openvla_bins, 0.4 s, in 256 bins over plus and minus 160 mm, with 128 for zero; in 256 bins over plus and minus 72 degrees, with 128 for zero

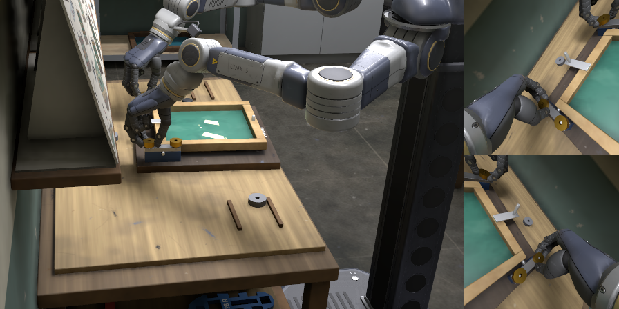R -216 -150 1693, -6 89 46, -81 23 -54, 15, tips 12 31 124, 24 62 125, 6 60 124, -10 43 56, -22 41 51. L -174 -30 1464, -5 89 45, 96 16 -22, 16, tips 15 -31 124, 25 -60 125, 5 -62 125, -10 -42 56, -22 -42 51. Base. Camera 727, 5 -89 -46

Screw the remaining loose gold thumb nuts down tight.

128 128 128 128 128 128 0 128 128 128 128 128 128 128 128 128 128 128 128 128 128 128 128 128 129 125 182 155 2 127 128 128 128 128 128 128 128 128 128 127 128 128 128 128 128 128 128
